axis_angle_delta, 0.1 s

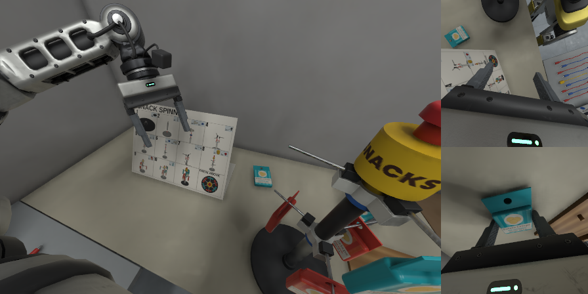R 509 -331 16, -24 35 -91, -83 -56 0, 69. L 347 244 303, -21 -37 -91, -87 50 0, 86. Base. Head 20 40. Camera 120 29 503, 72 26 -64, 34 -94 0

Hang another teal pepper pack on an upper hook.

right position: 0.0 0.0 0.6; rotation: -0.66 -0.24 0.71 0.7; gripper: 5.9
left position: 0.0 0.0 0.0
base: 0.0 0.0 0.0
